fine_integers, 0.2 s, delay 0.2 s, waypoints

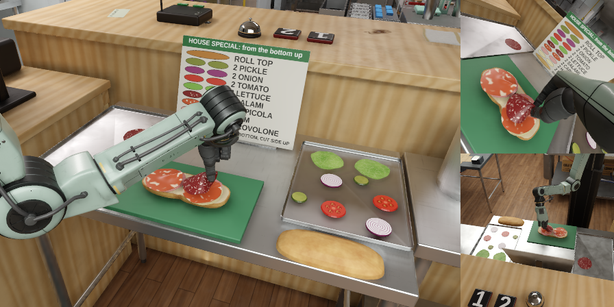R 559 -132 88, 0 0 -100, 84 54 0, 0, tips 19 49 149, 22 69 150, 8 54 77, -13 52 68. Base. Camera -44 -516 609, 73 40 -54, 50 -86 4
55935,-13186,8757,15000,27574,-2,0,1866,4867,14912,2155,6860,15034,828,5423,7653,-1338,5178,6806,0,0,0

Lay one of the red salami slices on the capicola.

55905,-13133,8722,15033,27635,-70,1977,1957,2917,14855,2005,8271,14969,830,5285,8423,-1332,4832,7880,1,1,0
